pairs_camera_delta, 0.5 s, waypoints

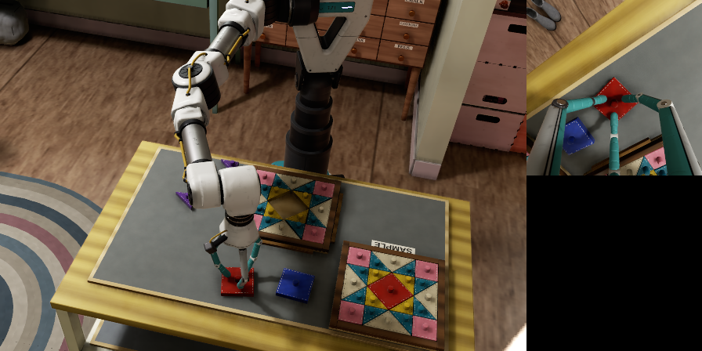R -58 230 1400, -5 71 70, -25 -68 68, 34, tips 0 -23 199, 20 12 200, -20 11 200. Base. Camera 1992, 5 -72 -69

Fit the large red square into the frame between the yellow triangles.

position x=-1 y=+6 z=+6 rotation rx=-0.4 ry=-0.4 rz=-0.4 grip=-2 thumb thumb_x=+0 thumb_y=+2 thumb_z=+0 index index_x=-2 index_y=-1 index_z=+0 middle middle_x=+2 middle_y=-1 middle_z=+0 | base forward=+0 left=+0 turn_left=+0.0
